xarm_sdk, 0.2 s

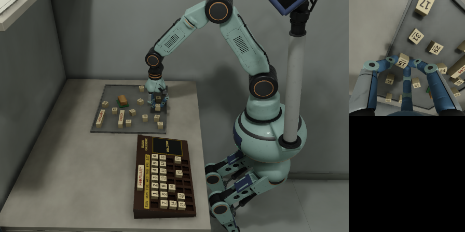R 421 -108 56, 1 -1 -100, 100 -9 1, 18, tips 0 -30 148, 9 6 147, -9 6 147. Base. Camera 443 1186 960, -7 -80 -60, -100 7 2
arm.set_servo_cartesian([420.9, -108.0, 56.5, 179.6, 0.3, 85.0])
arm.set_gripper_position(109)
arm.move_thumb(0.0, -29.6, 148.2)
arm.move_index(9.0, 6.1, 147.3)
arm.move_middle(-9.1, 6.1, 147.3)
base.move(0.0, 0.0, 0.0)

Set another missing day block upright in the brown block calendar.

arm.set_servo_cartesian([418.9, -88.2, 73.0, 179.7, 0.1, 88.6])
arm.set_gripper_position(20)
arm.move_thumb(0.0, -21.2, 145.5)
arm.move_index(7.2, 1.8, 145.9)
arm.move_middle(-7.3, 1.8, 145.8)
base.move(-0.1, 0.2, 0.0)
